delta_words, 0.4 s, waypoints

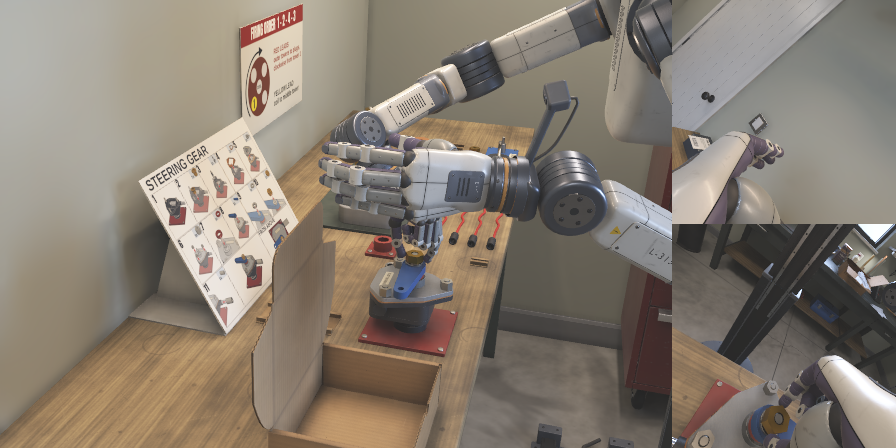R 149 575 1226, 1 100 0, 92 -1 -38, 18, tips 15 23 124, 15 69 125, 6 43 74, -10 40 66, -21 39 60. L 40 267 839, -76 -3 65, 64 9 76, 96, tips 15 12 123, 21 -106 124, 4 -106 125, -13 -107 122, -28 -104 102. Base. Camera 725, 1 39 92, 100 -2 0

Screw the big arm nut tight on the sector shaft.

R away 1 ccw 4 close 7t501507499i501492498m500500499l501499499 L right 1 tipaway 0 B500500500
